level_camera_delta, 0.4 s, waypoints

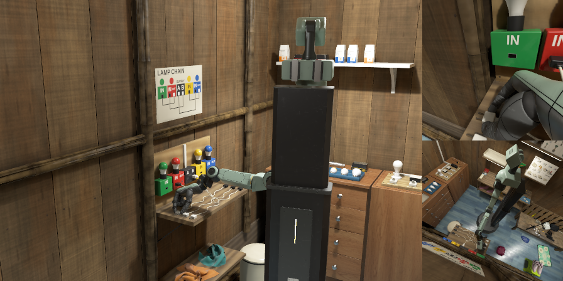R -167 825 1994, -29 79 -54, -88 0 48, 8, tips 20 36 148, 21 74 150, 8 52 86, -13 49 77. Base. Camera 843, 0 22 97, 100 0 0

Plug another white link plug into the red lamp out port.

R500500500500500500492t500507499i500495499m500500494r500500495
